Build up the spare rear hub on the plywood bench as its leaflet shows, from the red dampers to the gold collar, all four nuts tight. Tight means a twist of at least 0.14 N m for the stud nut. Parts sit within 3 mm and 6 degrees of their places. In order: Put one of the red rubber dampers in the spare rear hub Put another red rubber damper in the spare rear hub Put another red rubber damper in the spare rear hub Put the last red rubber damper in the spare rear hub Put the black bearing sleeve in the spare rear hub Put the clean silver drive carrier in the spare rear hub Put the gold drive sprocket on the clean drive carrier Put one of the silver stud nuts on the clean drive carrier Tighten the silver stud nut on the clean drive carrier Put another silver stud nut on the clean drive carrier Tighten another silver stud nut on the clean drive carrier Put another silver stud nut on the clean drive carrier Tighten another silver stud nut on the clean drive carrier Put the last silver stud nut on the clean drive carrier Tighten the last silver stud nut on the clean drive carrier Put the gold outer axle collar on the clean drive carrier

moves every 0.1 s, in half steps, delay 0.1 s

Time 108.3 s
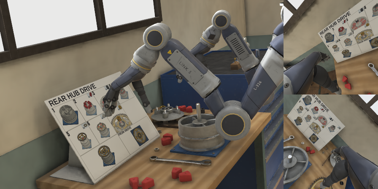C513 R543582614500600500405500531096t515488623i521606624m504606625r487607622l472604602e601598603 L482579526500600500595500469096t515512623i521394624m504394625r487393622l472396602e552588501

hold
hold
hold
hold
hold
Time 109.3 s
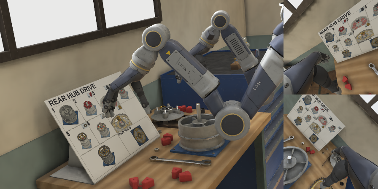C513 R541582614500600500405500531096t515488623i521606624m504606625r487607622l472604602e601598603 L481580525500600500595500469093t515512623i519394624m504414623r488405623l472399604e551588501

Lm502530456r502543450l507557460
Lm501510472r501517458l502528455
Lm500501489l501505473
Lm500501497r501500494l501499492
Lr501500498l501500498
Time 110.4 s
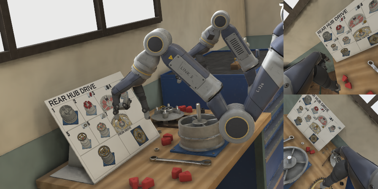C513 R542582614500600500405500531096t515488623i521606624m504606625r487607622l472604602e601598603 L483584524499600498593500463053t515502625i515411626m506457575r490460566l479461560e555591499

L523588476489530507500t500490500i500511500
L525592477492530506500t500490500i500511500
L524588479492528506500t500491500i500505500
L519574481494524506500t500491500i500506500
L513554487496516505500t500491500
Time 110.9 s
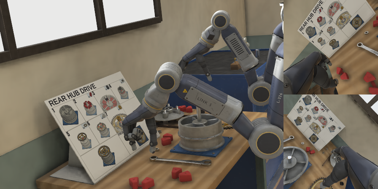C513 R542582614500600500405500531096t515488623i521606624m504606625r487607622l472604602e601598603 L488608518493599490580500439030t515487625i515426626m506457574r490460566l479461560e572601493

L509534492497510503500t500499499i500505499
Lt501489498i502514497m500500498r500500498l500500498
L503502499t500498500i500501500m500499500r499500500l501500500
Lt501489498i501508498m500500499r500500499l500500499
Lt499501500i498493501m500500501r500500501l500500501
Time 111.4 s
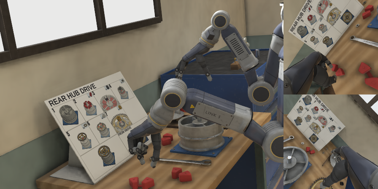C513 R542582614500600500405500531096t515488623i521606624m504606625r487607622l472604602e601598603 L490616516489599488574500433014t516476624i516437624m506457573r490460565l479461559e579603492

Li499495501
Lt499504501
hold
L504498501
hold
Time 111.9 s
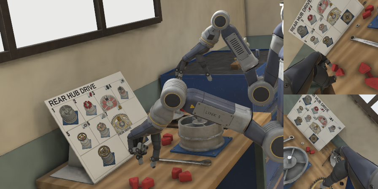C513 R542582614500600500405500531096t515488623i521606624m504606625r487607622l472604602e601598603 L490616516489599488574500433018t515477624i515431626m506457574r490460566l478461560e579603492

hold
L503498499
L501500498
L501510498
L501524498
L501536498500498500500
L503542499
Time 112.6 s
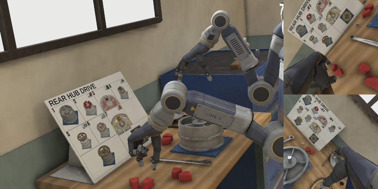C513 R542582614500600500405500531096t515488623i521606624m504606625r487607622l472604602e601598603 L490619516489599488574500433018t515477624i515431626m506457574r490460566l478461560e580603492

L502540501
L502534501
L502524501
L503516499
L503508499
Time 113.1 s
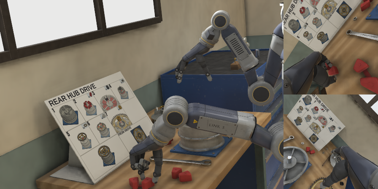C513 R542582614500600500405500531096t515488623i521606624m504606625r487607622l472604602e601598603 L490629516490599488575500433018t515477624i515431626m506457574r490460566l478461560e584605492

hold
hold
Lt500495500i500505500
hold
Lt500495500i500506500
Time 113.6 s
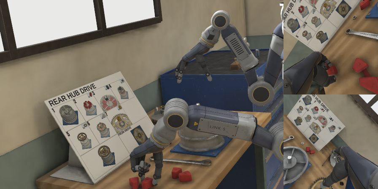C513 R542582614500600500405500531096t515488623i521606624m504606625r487607622l472604602e601598603 L490630515490599488575500433015t515474624i515432626m506457574r490460566l478461560e584605492

Lt500499500i500503499
Lt501495499i501507498m500500499r500500499l501500499
Lt501491498i502510497m500500497r500500497l501500497
Lt501489497i501510497
Lt501488497i501511497m500500497r500500497l501500497
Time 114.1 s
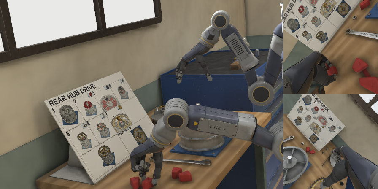C513 R542582614500600500405500531096t515488623i521606624m504606625r487607622l472604602e601598603 L490630515490599488575500433012t515473624i516435625m506457572r490460564l479461558e584605492

Lm500500497r500500497l501500498
Lm500500497l500500498
Lm500500497r500500497l500500498
L502496501t501488497i502512497m500500497l500500498
L502488501m500500497r500499497l500499498
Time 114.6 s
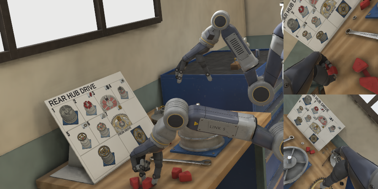C513 R542582614500600500405500531096t515488623i521606624m504606625r487607622l472604602e601598603 L490630515490599488575500433011t515472624i515435625m506456568r490460560l479461554e584605492

L504474499m500500497l500499498
L514460496500504500500t501487496i502513496m500500497
L534450501500516500500m500499498r499499499l500499499
L557444511500534500500r499499499l500499499
L580442527501550498500t501486497i502514496m500499499
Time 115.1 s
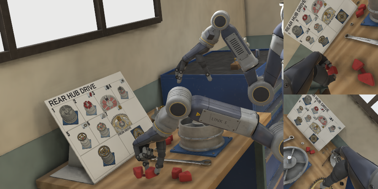C513 R541582614500600500405500531096t515488623i521606624m504606625r487607622l472604602e601598603 L495621516488599489568500427011t515472624i516435625m507456563r490459557l478459552e584604492

L593442544501566498500r500499499l500499499
L598446561500576500500
L598450571500582500500t501486496r500498499
L596456577501584498500
L594460583501586498500
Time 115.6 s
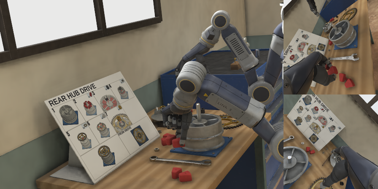C513 R542582614500600500405500531096t515488623i521606624m504606625r487607622l472604602e601598603 L519606531483599499509500400012t515472624i515435625m507455563r490457556l478458551e583604492

L591464588501586498500
L587468593499586497500
L579478597501584498500e430472514
L566490598501578498500e422464507
L545502585501564498500e427460511
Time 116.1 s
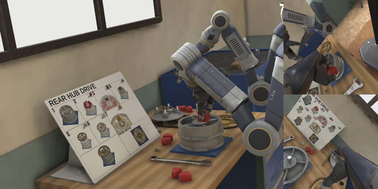C513 R542582614500600500405500531096t515488623i521606624m504606625r487607622l472604602e601598603 L542598557487599510435499424012t515472624i515435625m507455563r490457556l478458551e570600496

L524512565501544498500e446466511
L511514542501524498500e466476505
L504508518503510499500e485490501
hold
hold
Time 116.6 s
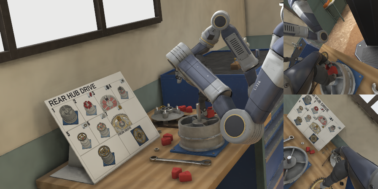C513 R542582614500600500405500531096t515488623i521606624m504606625r487607622l472604602e601598603 L546601569492599513416500446012t515472624i515435625m507455563r490457556l478458551e557592498

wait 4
L501500498
hold
hold
hold
L503502499509500505500e506504483
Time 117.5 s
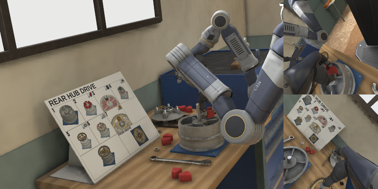C513 R542582614500600500405500531096t515488623i521606624m504606625r487607622l472604602e601598603 L546601569492599513416500446012t515472624i515435625m507455563r490457556l478458551e557593497

L501508496518500510500e515512467
L503518492518500510500e525518470
L502526494511500506500
L503526499506500502500
L502524501
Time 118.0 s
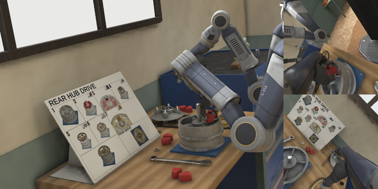C513 R542582614500600500405500531096t515488623i521606624m504606625r487607622l472604602e601599603 L546605569486596525416501446012t515472624i515435625m507455563r490457556l478458551e562596492

L503520499
L501514498
hold
hold
hold
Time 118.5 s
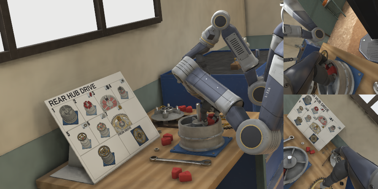C513 R542582614500600500405500531096t515488623i521606624m504606625r487607622l472604602e601598603 L546609569486596525416502446011t516472624i516435625m507455563r490457556l478458551e565598491

Lt500490497i501511497
Lt500497499i500504499
Lt500501500i500499500
Lt500502500i500498500
Lt500503500i500497500
Lt500503500
hold
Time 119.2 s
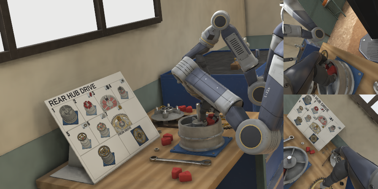C513 R542582614500600500405500531096t515488623i521606624m504606625r487607622l472604602e601599603 L546609569486596525416502446015t515474624i515432626m507455563r490457556l478458551e565598491

Li500499500m500501504r500502504l500502503
Lm500501506r500501503l500501503
Lm500500507r500502506l501502506
L502496501m500500503l501500504
L504484501498498499500m500500502r500500504l500500503
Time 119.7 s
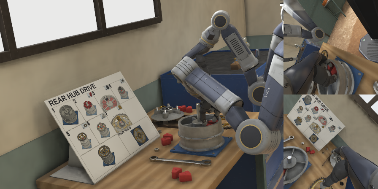C513 R542582614500600500405500531096t515488623i521606624m504606625r487607622l472604602e601598603 L546609569486596525416502446017t515476624i515430626m507456568r490458560l478460554e565598491

L505474504496490499500m500500502r500500502l500500502
L513478513491466495500r500500502
L520488522487444489500m500500502r500500502
L520502522489446490500m500500502r500500502l501500501
L514516515492460493500m500500502r500501501
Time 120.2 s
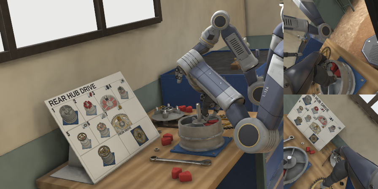C513 R542582614500600500405500531096t515488623i521606624m504606625r487607622l472604602e601599603 L548605571485598515431501427017t515476624i515430626m507456571r490459564l478460558e565598493

L508522507496478494500m500500502r500501501l500501501
L504520501l500501501
L501510498
hold
L503500499
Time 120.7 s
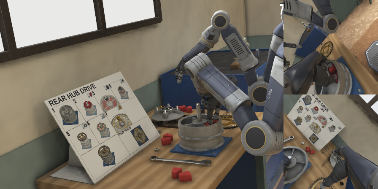C513 R542582614500600500405500531096t515488623i521606624m504606625r487607622l472604602e601598603 L550610573487599508447500415017t515476624i515430626m507456574r490460566l479461560e570600493

hold
L503496499
L501484498
L500470500
L497450501500498500500
L490432505500494500500
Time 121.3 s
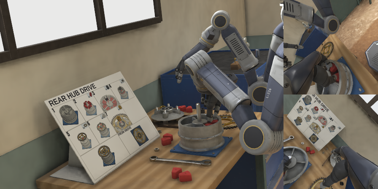C513 R542582614500600500405500531096t515488623i521606624m504606625r487607622l472604602e601598603 L550606573487599508447500415017t515476624i515430626m507456574r490460566l479461560e568599494

L472426514499486497500
L454428524498476495500
L431450536496466492500
L412478542496458492500
L406510546499454491500
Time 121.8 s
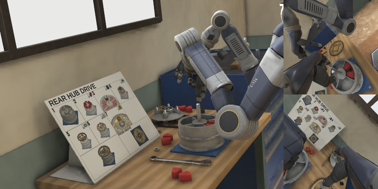C513 R542582614500600500405500531096t515488623i521606624m504606625r487607622l472604602e601599603 L539589579490599504463500407017t515476624i515430626m507456574r490460566l479461560e553589501

L406536546499454491500
L412560540500456494500
L420574536500462494500
L435584529501468496500
L452584522501476498500
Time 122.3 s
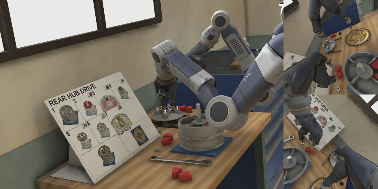C513 R542582614500600500405500531096t515488623i521606624m504606625r487607622l472604602e601599603 L515600590498600499502500400017t515476624i515430626m507456574r490460566l479461560e549584507

L471574511501484498500
L485554506502492501500e508506494
L496530499
L501510496
L503502499
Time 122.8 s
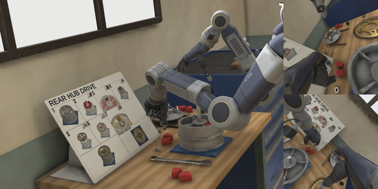C513 R542582614500600500405500531096t515488623i521606624m504606625r487607622l472604602e601598603 L507616594501600500515500401017t515476624i515430626m507456574r490460566l479461560e551586508

hold
L503502499
L501512498
L501526496500498500500
L501536496
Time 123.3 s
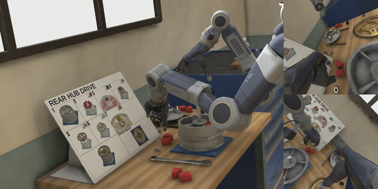C513 R542582614500600500405500531096t515488623i521606624m504606625r487607622l472604602e601598603 L507618594500600500515500401017t515476624i515430626m507456574r490460566l479461560e552586508

L501542496
L503540499
L503534499
L503524499
L501514498
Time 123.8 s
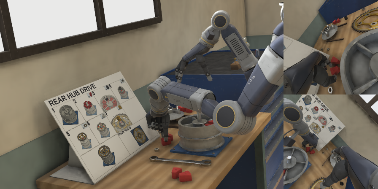C513 R542582614500600500405500531096t515488623i521606624m504606625r487607622l472604602e601598603 L507628594500600500516500401017t515476624i515430626m507456574r490460566l479461560e555589507

hold
L501500498
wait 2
Lt500496501i500506500
L503498499
Lt499496500i500506500
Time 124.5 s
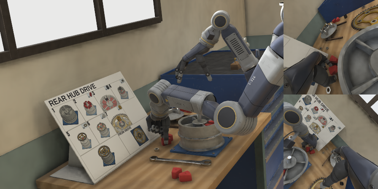C513 R542582614500600500405500531096t515488623i521606624m504606625r487607622l472604602e601598603 L507630594500600500516500401016t515475624i515431626m507456574r490460566l479461560e555589507

Lt500498499i500502499
Lt500494498i501507498r500500499l500500499
Lt501489497i502511497m500500497r500500497l501500497
Lt501486496i502513496
Li502513496m500500497r500500497l501499497
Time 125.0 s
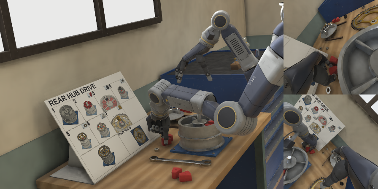C513 R542582614500600500405500531096t515488623i521606624m504606625r487607622l472604602e601598603 L507630594500600500516500401012t515473624i515436625m507456573r490460565l479461559e555589507

Lm500500497r500500497l501500497
Lt501487497i502513496m500500497l500500498
Lt501486497m500500497r500500497l500500498
Li502514496m500500497l500500498
Lm500500497r500499497l500499498
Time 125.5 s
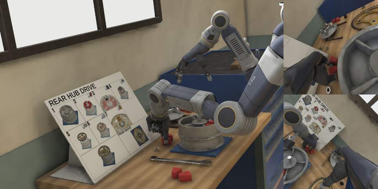C513 R542582614500600500405500531096t515488623i521606624m504606625r487607622l472604602e601598603 L507630594500600500516500401011t515472624i516436625m507456568r490460560l479461554e555589507

L501494498m500500497l500499498
L501488498
L503474499t502486496m500499498r500499498l500499499
L503458499
L505440498500502500500
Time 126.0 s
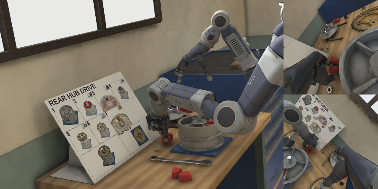C513 R542582614500600500405500531096t515488623i521606624m504606625r487607622l472604602e601598603 L507628594500600500516500401011t515472624i516436625m507456564r490459557l478459552e555589507

L511422493500504500500r499498499l500499499
L523410487500508500500
L537408477500516500500
L554422466500524500500
L567446457500530500500
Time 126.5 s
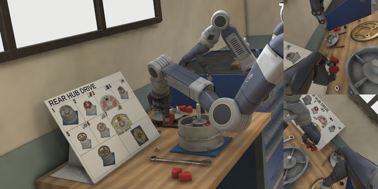C513 R542582614500600500405500531096t515488623i521606624m504606625r487607622l472604602e601598603 L511607591500600500509500400011t516471624i516436625m507455563r490457556l478458551e551586506

L565476459499528497500
L551500469499522497500
L532508481498514499500
L515506493
hold
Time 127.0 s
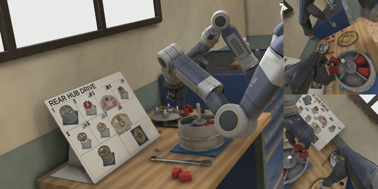C513 R542582614500600500405500531096t515488623i521606624m504606625r487607622l472604602e601598603 L525601582499600500488500401011t516471624i516436625m507455563r490457556l478458551e554590502

L503500499501500498500
L503498499
hold
hold
L503502499503502499500
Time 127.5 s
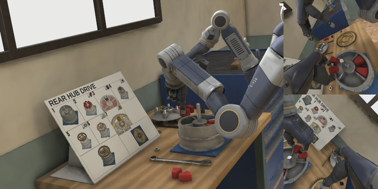C513 R542582614500600500405500531096t515488623i521606624m504606625r487607622l472604602e601598603 L526601582500600500488500401011t516471624i516436625m507455563r490457556l478458551e554590502

L503508499
L503518497503502499500
L503524497
L503526499502500501500
L503524499
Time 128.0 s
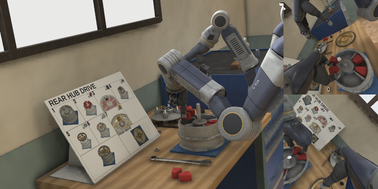C513 R542582614500600500405500531096t515488623i521606624m504606625r487607622l472604602e601598603 L526605582501600502486502401011t516471624i516436625m507455563r490457556l478458551e556591501

L503518499e503504492
L503512499
L501506498
hold
hold
